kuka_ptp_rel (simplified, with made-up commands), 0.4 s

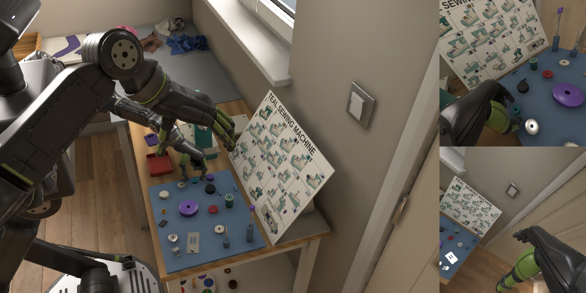R joints 8 118 32 111 -67 82 -146, 360 -336 510, 0 0 -100, 100 0 0, 96, tips 15 -12 123, 21 106 124, 4 106 125, -13 107 122, -28 104 102. L joints 28 37 -53 110 33 -56 49, 434 61 31, -10 -33 -94, -96 26 1, 22, tips 15 -21 124, 15 -72 125, 7 -44 74, -10 -40 66, -21 -39 60. Torso joints 423. Base. Camera 260 -835 930, 22 73 -64, 96 -30 -1

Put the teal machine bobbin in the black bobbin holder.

L: PTP_REL {A1 -0.49, A2 -0.20, A3 -0.20, A4 -0.76, A5 -0.45, A6 0.87, A7 -0.22}
